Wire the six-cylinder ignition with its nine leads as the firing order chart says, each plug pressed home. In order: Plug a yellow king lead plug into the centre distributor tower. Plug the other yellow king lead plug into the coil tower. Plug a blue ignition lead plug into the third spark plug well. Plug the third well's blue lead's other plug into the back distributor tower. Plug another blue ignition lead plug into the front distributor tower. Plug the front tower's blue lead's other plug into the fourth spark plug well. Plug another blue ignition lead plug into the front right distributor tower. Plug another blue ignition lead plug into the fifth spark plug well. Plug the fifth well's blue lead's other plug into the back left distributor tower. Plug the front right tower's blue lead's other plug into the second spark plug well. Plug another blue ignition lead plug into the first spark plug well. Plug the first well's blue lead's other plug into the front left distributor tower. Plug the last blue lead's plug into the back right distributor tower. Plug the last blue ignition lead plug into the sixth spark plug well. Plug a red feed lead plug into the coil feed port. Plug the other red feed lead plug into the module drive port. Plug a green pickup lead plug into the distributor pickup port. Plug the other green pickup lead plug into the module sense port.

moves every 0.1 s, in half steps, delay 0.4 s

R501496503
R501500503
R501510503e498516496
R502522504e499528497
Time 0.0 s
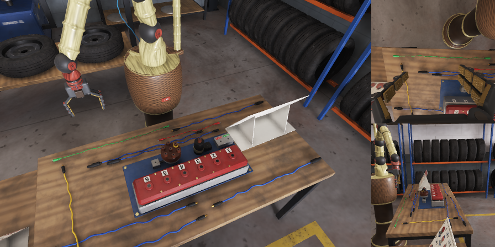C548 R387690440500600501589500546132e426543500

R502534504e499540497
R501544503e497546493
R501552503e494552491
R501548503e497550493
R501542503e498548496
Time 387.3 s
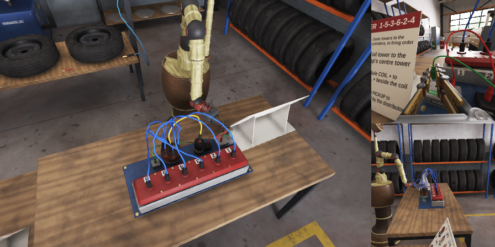C548 R572739454568514428427502432011e519628536

hold
hold
hold
R497498501498500499500
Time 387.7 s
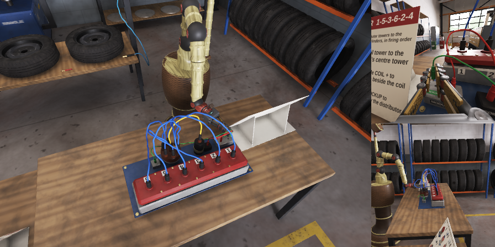C548 R572740453568515428427502432011e520630535

R494502501
R493506500497500498500
R493504500
R493504500498500496500
R493504503
R496508502
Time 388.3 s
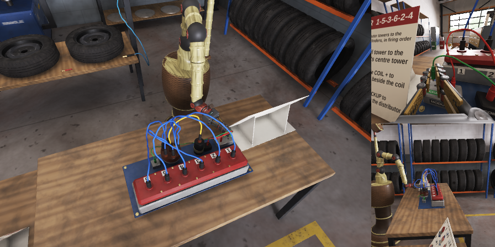C548 R572741453568514428427502432011e520631534

R497506501
R499508502
R499508502
R501508503
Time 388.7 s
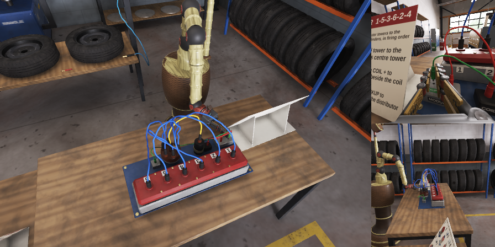C548 R571743453568512428427502432011e519634533

R499508502
R499510502
R499512502
R499516502
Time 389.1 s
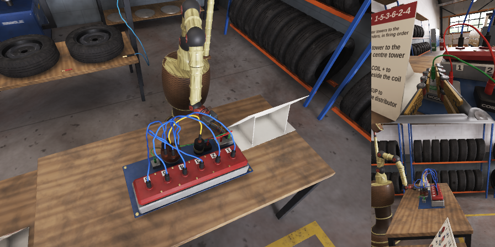C548 R570745452568511428427502432011e519636532

R499518502
R499520502
R499520502
R499522502
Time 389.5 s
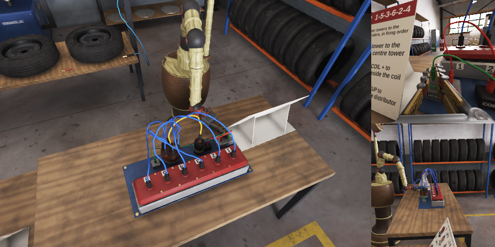C548 R570746453568510428427502432011e519638531

R499526502
R500498500502500501500
R500498500505502503500
hold
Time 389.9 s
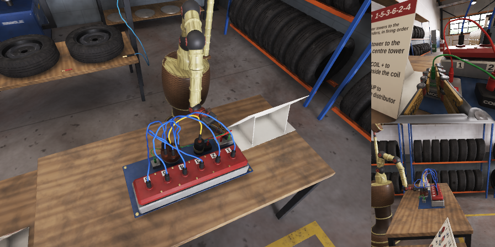C548 R570747453568509428427502431011e519640530

hold
R499498502500500500500
hold
R499498502502500501500
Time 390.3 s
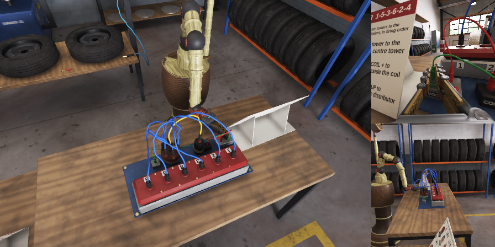C548 R571747453568510428427502432011e519640530

R499496502
R499494502
R499492502
hold
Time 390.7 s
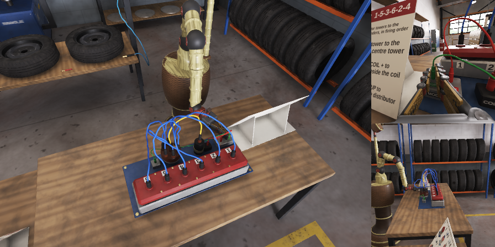C548 R571747453568510427427502432011e519639530

hold
R499496502
R499500502500500500510
R499500502500500500508
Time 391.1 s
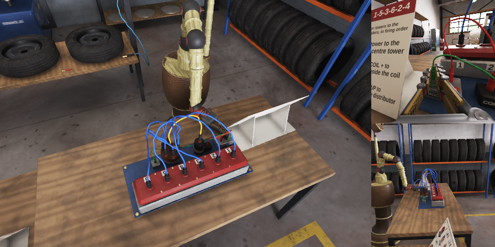C548 R571747452568511427427502432011e519638531

hold
hold
hold
hold
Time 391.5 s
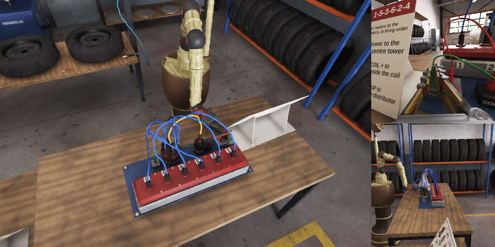C548 R571747452568511428427502432011e519638531

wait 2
R481492521
R463486543
R444474564
R436460573
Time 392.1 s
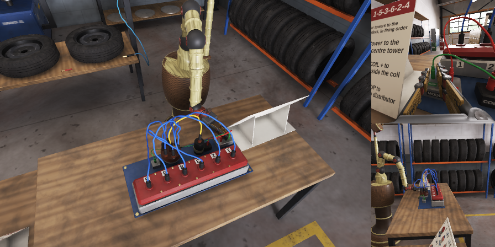C548 R571748452568512428427502432019e519639530

R438438569
R449418557498500499500
R464408536
R476414522500498500540
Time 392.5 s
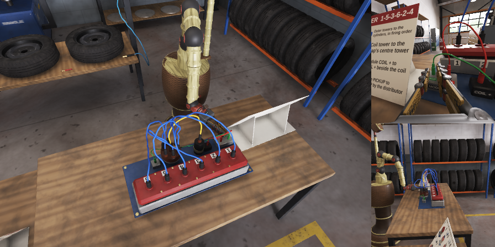C548 R564745460568512427427502432019e515635533

R489430510500498500540
R496448502498498499540
R500472500498498499540
R498486499498500499540
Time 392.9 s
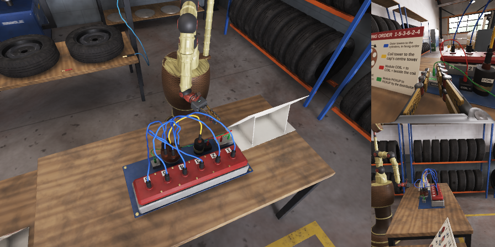C548 R553731472567512427426502433019e507621544

R499494502498500499540
R501496503498500499540
R499496502500500500540
R499498502500500500540
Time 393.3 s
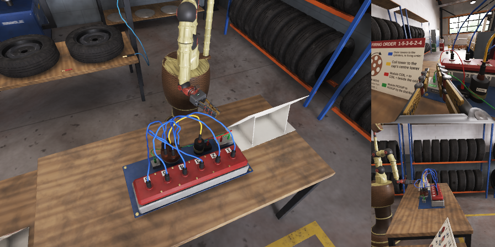C548 R552720473568512428427502432020e506612551

R499496502500500500540
R499498504500500500540
R499496502500500500540
R499496502500500500540
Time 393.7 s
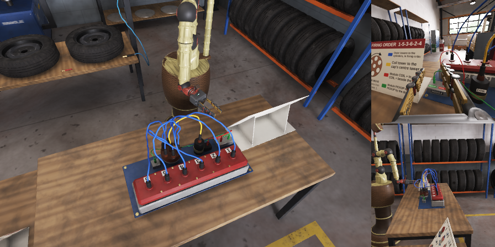C548 R552720473568511427427502432052e506612551

R499496502500500500540
R501498503500500500533
hold
hold
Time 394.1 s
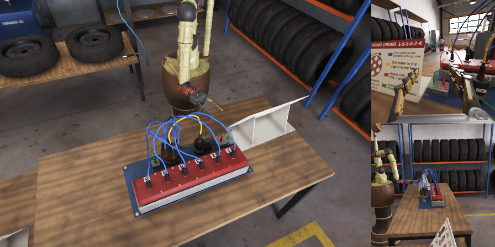C548 R552720473568512427427502432088e506611551

R499496502
hold
hold
hold
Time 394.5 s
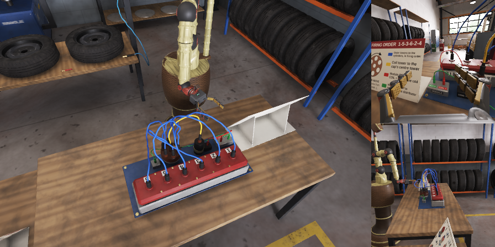C548 R552720473568512427427502432122e506611551

hold
hold
hold
hold
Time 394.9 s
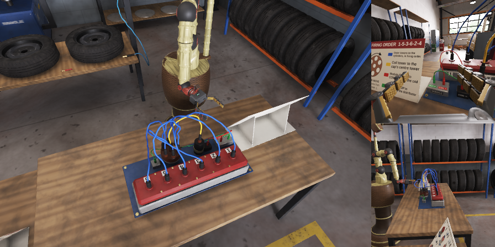C548 R552720473568512427427502432129e506611551

hold
hold
hold
hold
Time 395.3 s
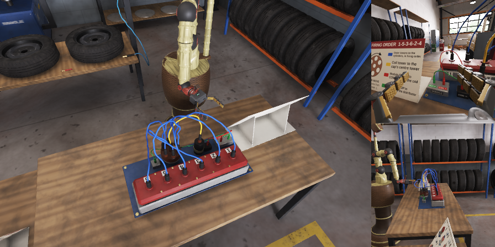C548 R552720473568512427427502432129e506611551

done
